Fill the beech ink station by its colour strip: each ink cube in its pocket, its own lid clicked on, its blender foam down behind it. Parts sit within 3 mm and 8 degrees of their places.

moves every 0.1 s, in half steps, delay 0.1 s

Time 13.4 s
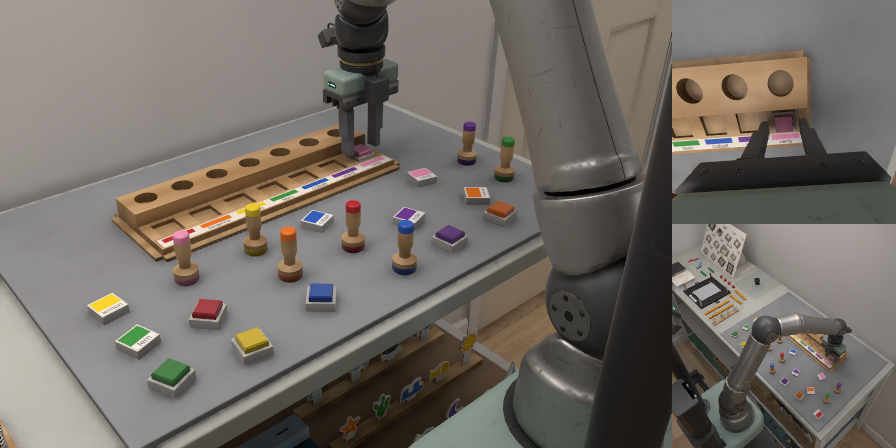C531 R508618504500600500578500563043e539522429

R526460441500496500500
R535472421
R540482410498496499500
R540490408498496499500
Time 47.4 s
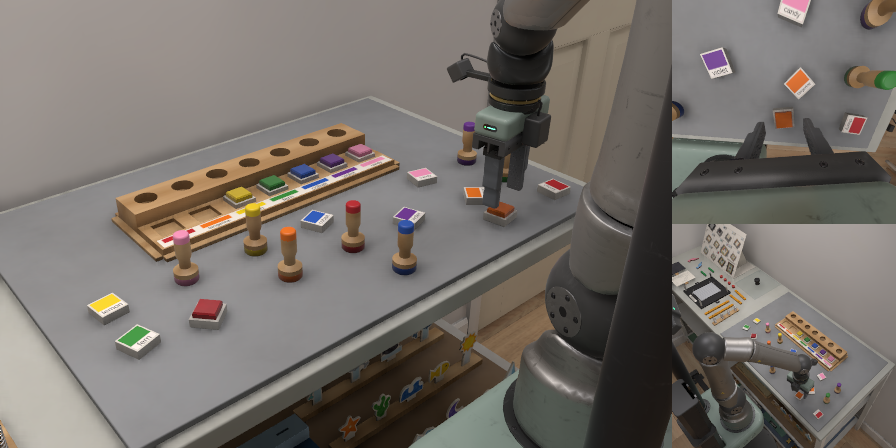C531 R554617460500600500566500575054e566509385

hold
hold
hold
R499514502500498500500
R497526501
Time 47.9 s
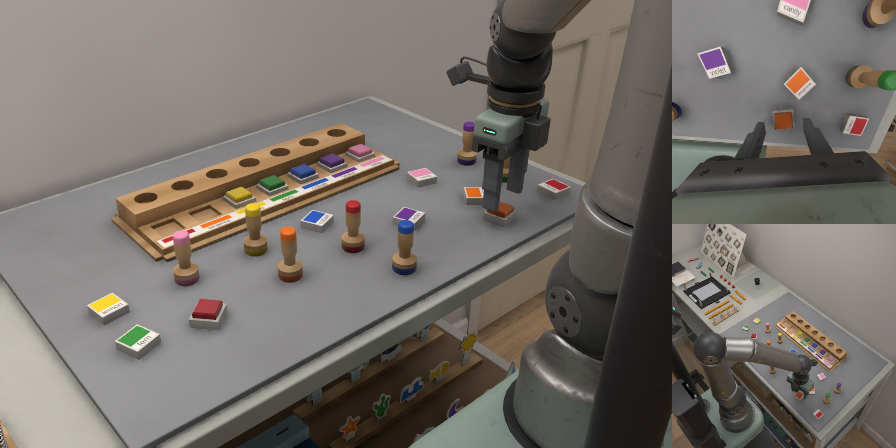C531 R554618460500600500566500575054e566509385

R498526499
R501518498
R500512500
R500506500
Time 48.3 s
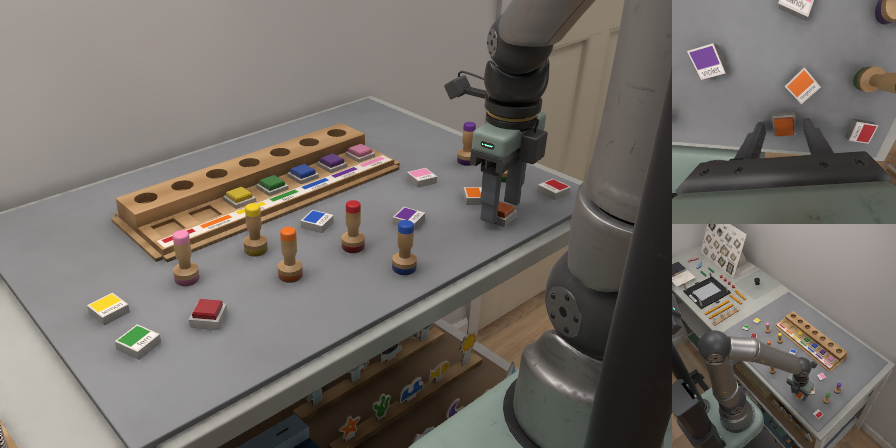C531 R554623460500600500565500576054e565509389

R500502500
hold
R500500500500500500468
hold
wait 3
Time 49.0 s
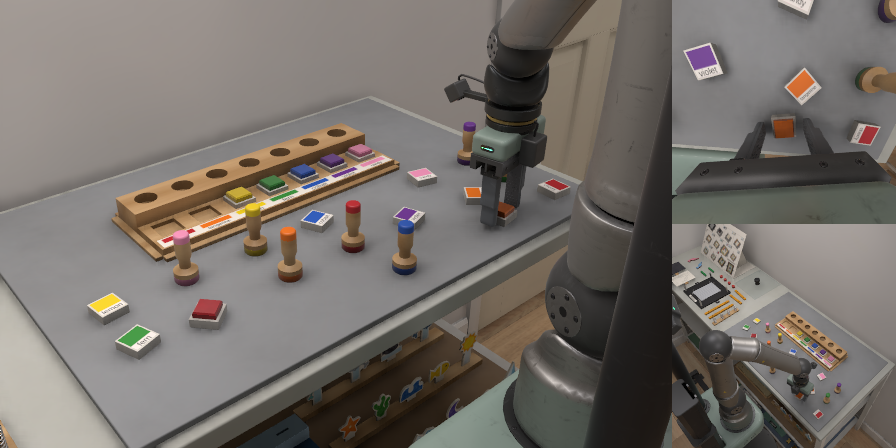C531 R554623460500600500566500576054e564509389

hold
hold
hold
R498486499
R494470500500502500500
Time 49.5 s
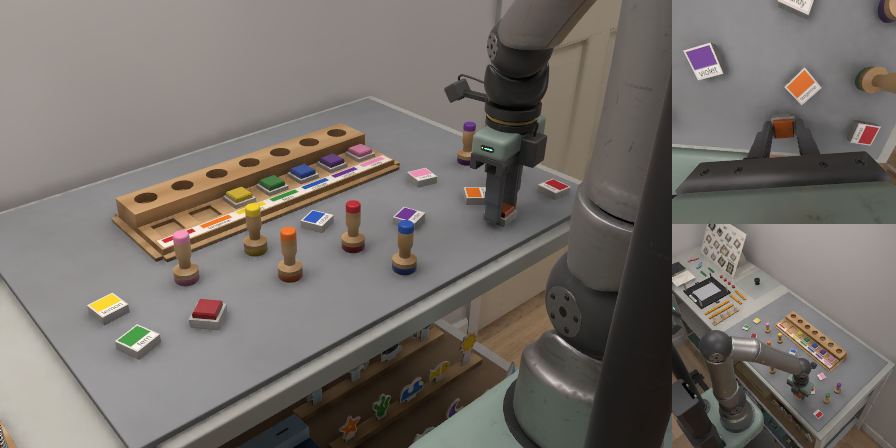C531 R554623460500600500566500576032e564509389

R472462500500504500500
R446460501500504500500
R420466502500504500500
R401476502499506502500
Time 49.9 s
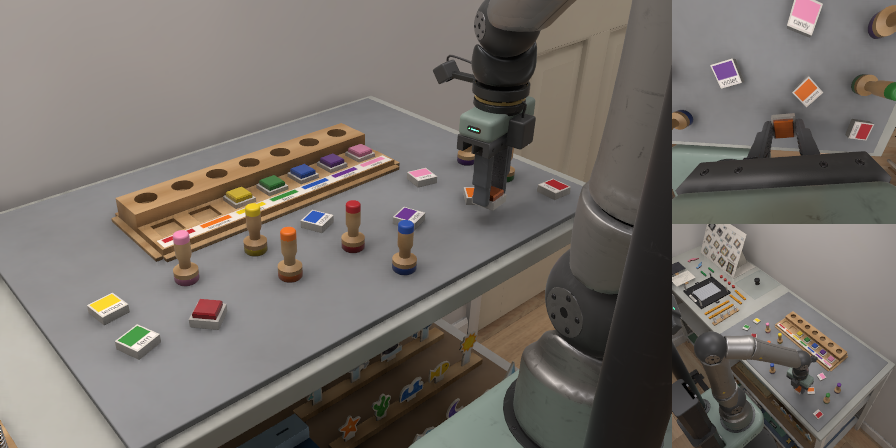C531 R547616460500600500567500574032e566509386

R390488502
R389494500500504500500
R390496502500504500500
R390498502499504502500
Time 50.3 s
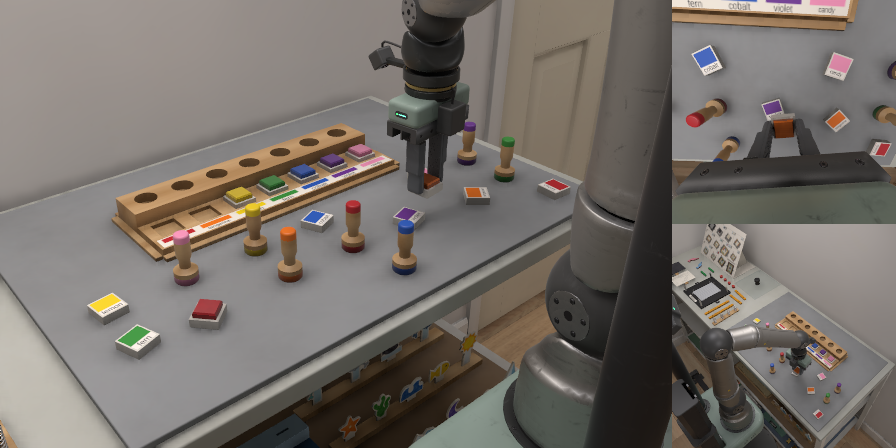C531 R525612461501600500570499571032e561509391

R389500501499506502500
R389500500
R390500502500504500500
R390500502501504503500
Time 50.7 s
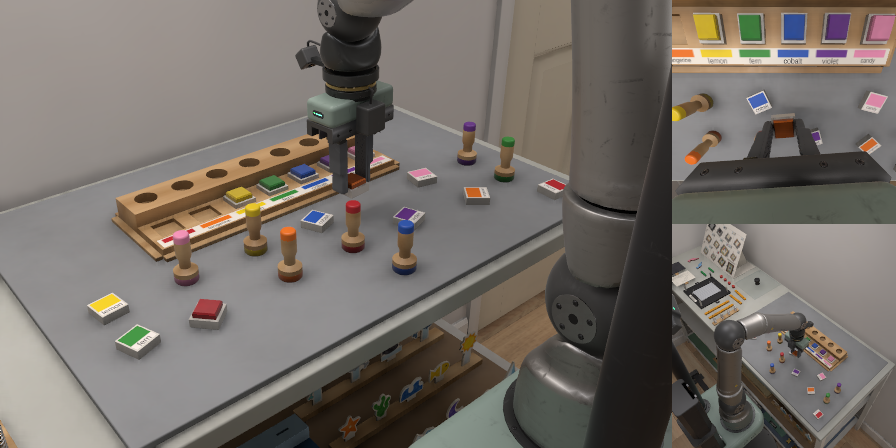C531 R500612461501600500572500569032e552511401

R390502502501504503500
R391502500500506500500
R389504501
R393506501499504502500
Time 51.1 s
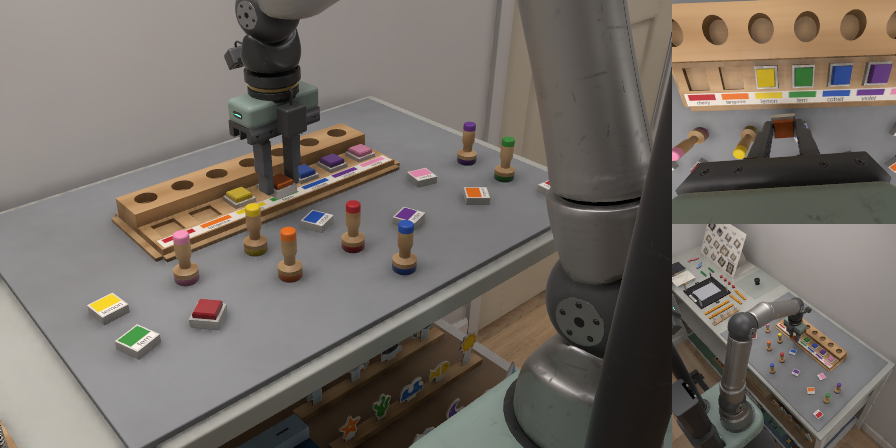C531 R476612461501600500575500566032e539515410

R409508503501504503500
R427510501502504501500
R455518500500504500500
R483524500499504502500
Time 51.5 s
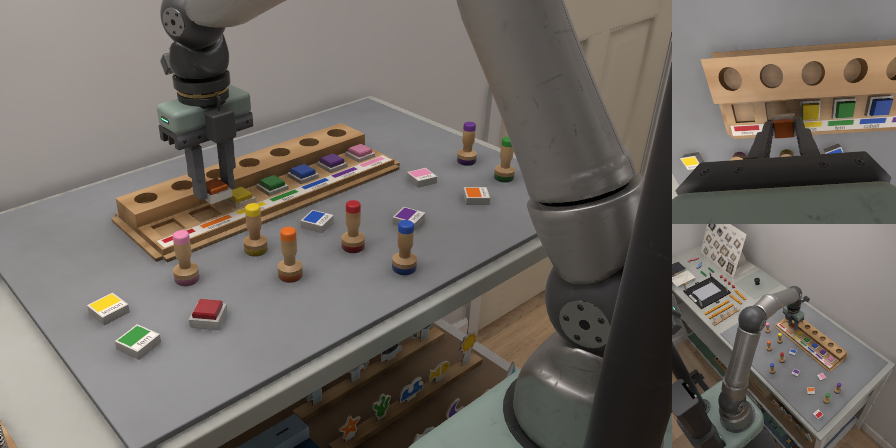C531 R456614462501600500577500564032e526522417

R497520501
R500512500
R500508500
hold
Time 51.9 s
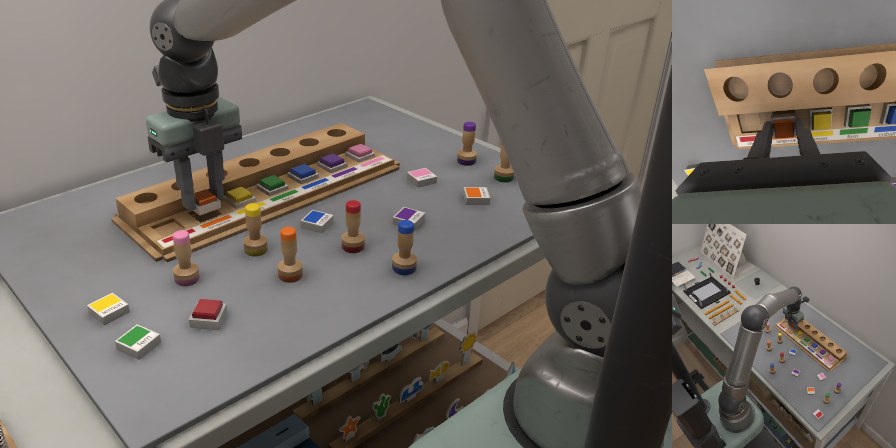C531 R453618462500600500578500562032e524523418

hold
R500506500
R499510502
R499512502
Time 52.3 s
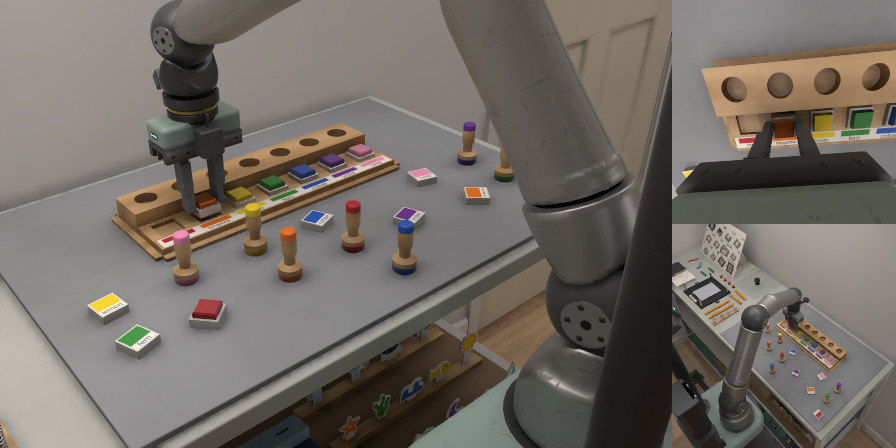C531 R453619462500600500578500562032e524523419

R500510500
R500508500
R500506500
R500504500
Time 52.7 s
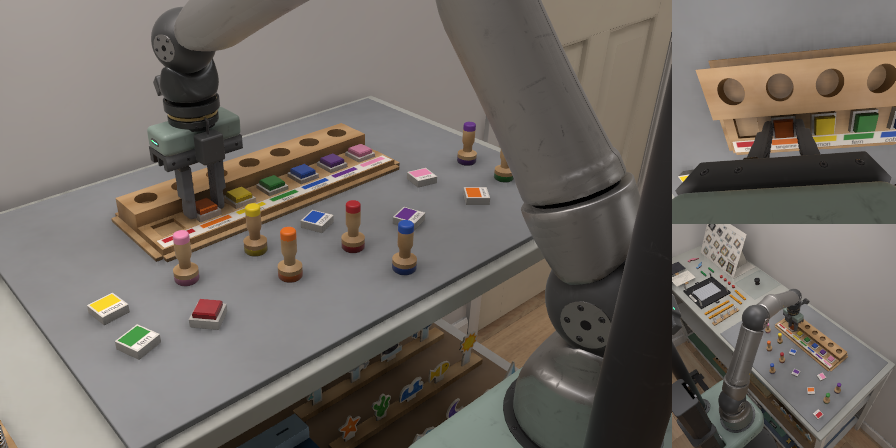C531 R453621462500600500578500562032e523524419

hold
hold
R500502500500500500511
hold
R500500500
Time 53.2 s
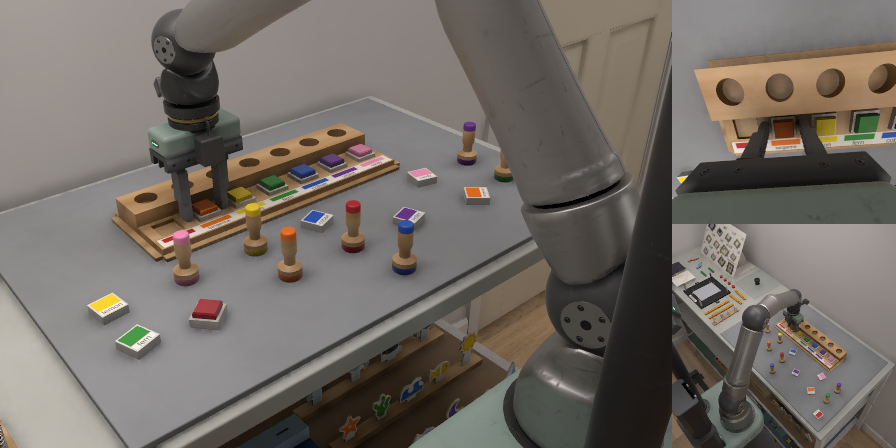C531 R453622462500600500578500562043e523524419

hold
R500492500
R500478500
R502460494500496500500
R504446484500488500500
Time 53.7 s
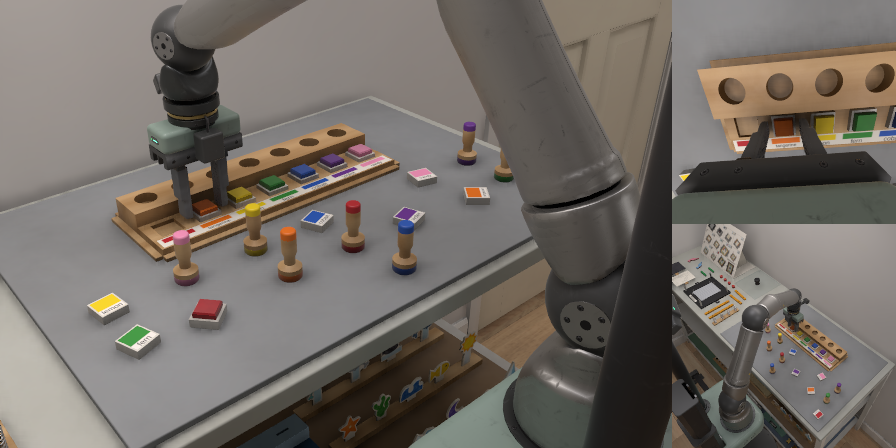C531 R453619462500600500578500562043e523524419

R507444458500480500511
R512454428500474500500
R514470405500470500500
R515486395501470498500
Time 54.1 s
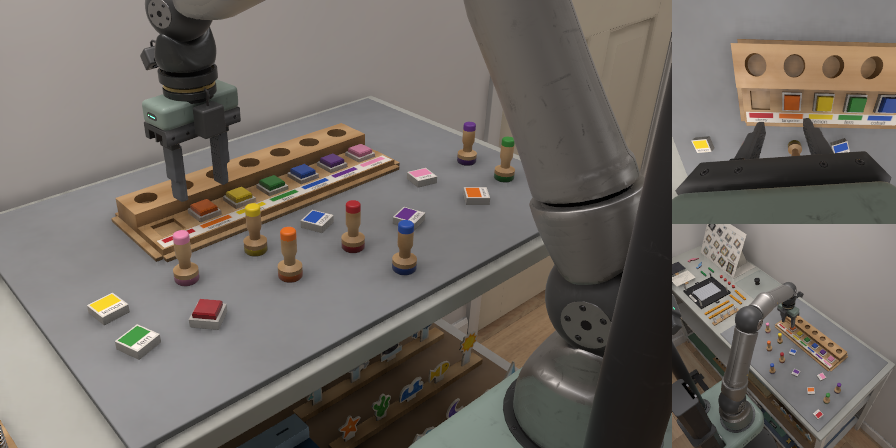C531 R455608453500600500569500573054e530519412

R518496394501470498500
R517500396500470500500
R517504396498470499500
R516508393498470499500
